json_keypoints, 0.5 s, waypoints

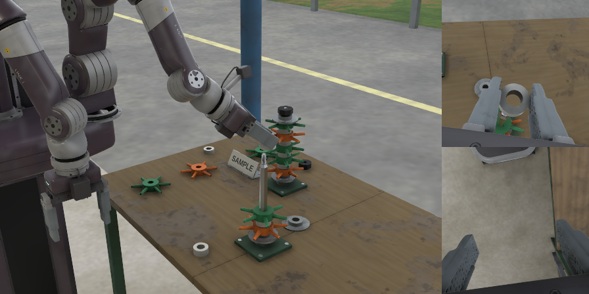R 349 25 180, 0 0 -100, 0 100 0, 94. L 427 438 284, 26 73 -63, 94 -33 1, 35. Base. Camera 1242 -243 731, -76 52 -40, 57 82 -2
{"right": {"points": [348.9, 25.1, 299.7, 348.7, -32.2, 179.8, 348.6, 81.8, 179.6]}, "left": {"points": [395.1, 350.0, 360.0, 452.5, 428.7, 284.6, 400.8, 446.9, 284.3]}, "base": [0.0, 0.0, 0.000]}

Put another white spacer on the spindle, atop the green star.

{"right": {"points": [349.1, 25.2, 299.7, 348.9, -32.0, 179.8, 348.9, 82.0, 179.6]}, "left": {"points": [389.4, 345.1, 265.9, 441.1, 425.2, 189.6, 398.7, 440.0, 189.6]}, "base": [0.1, 0.0, 0.000]}
